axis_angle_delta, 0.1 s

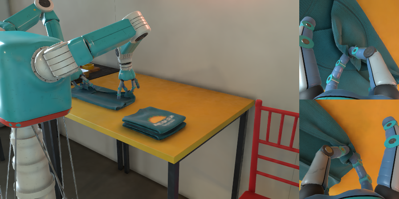R 506 -89 38, 11 1 -99, 12 -99 0, 2, tips 0 -9 122, 75 0 122, 0 6 120, -75 0 122. L 407 163 41, 53 0 -84, 83 18 53, 0, tips 0 8 122, 76 0 121, 0 -6 120, -75 0 122. Base. Camera -440 -1147 534, 67 65 -36, 69 -72 -1

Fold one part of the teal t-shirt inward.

right position: -0.5 -0.2 0.1; gripper: 0.0; thumb: 0.0 0.6 -0.3; index: 0.1 0.0 0.0; middle: 0.0 -0.7 -0.4; ring: -0.1 0.0 0.0
left position: -0.4 0.0 0.0; gripper: 0.0; thumb: 0.0 -0.5 -0.3; index: 0.0 0.0 0.0; middle: 0.0 0.8 -0.4; ring: -0.1 0.0 -0.1
